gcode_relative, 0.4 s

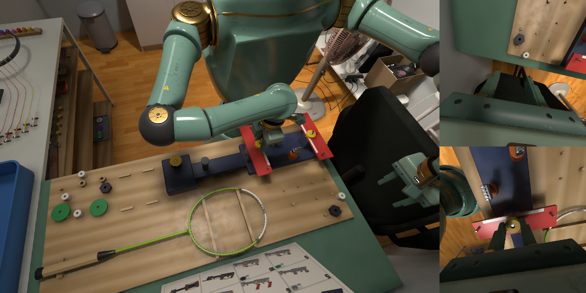R 360 -91 127, -1 -2 -100, 100 -1 -1, 30. L 626 167 192, 0 0 -100, -100 1 0, 53. Base. Camera 658 -339 733, -46 16 -87, 28 96 3

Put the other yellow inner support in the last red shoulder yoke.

T1 G91 G1 X0.2 Y-0.4 Z-10.0 A0.0 B0.0 C0.0 S0.0
